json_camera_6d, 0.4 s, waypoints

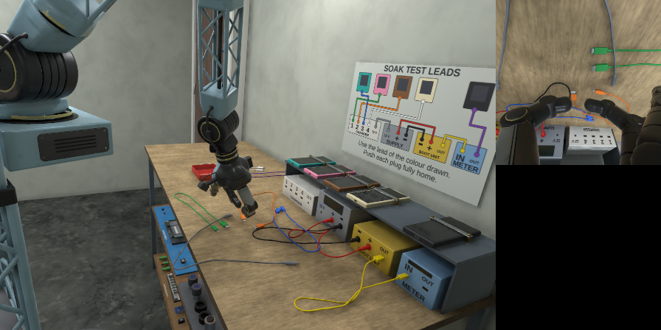R -17 130 915, 20 83 51, -53 -35 77, 20, tips 0 -23 158, 30 124 157, 0 20 160, -30 124 157. Base. Camera 489, 7 -95 -32
{"arm": {"position": [-0.017, 0.130, 0.915], "rotation": [-0.825, 0.427, -0.370, -0.528, -0.348, 0.775], "gripper": 0.020, "thumb": [0.000, -0.023, 0.158], "index": [0.030, 0.124, 0.157], "middle": [0.000, 0.020, 0.160], "ring": [-0.030, 0.124, 0.157]}, "base": [0.000, 0.000, 0.000]}

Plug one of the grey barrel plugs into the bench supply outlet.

{"arm": {"position": [-0.076, 0.119, 0.980], "rotation": [-0.743, 0.472, -0.475, -0.648, -0.327, 0.688], "gripper": 0.020, "thumb": [0.000, -0.023, 0.158], "index": [0.030, 0.125, 0.157], "middle": [0.000, 0.020, 0.160], "ring": [-0.030, 0.124, 0.157]}, "base": [0.000, 0.000, 0.000]}
